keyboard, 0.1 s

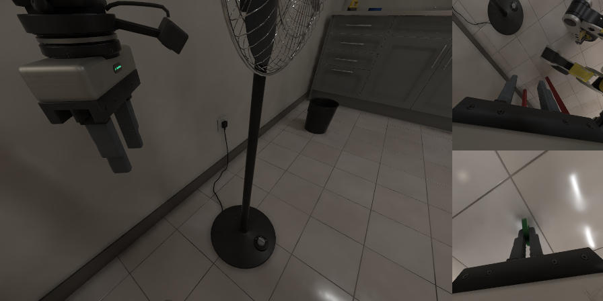R 411 859 -61, 0 100 0, 82 0 57, 8. L -136 152 199, 0 100 0, 8 0 -100, 42. Base. Head 9 37. Camera 900, 0 61 80, 100 0 0

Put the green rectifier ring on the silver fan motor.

R> a1 r8 s2 x2
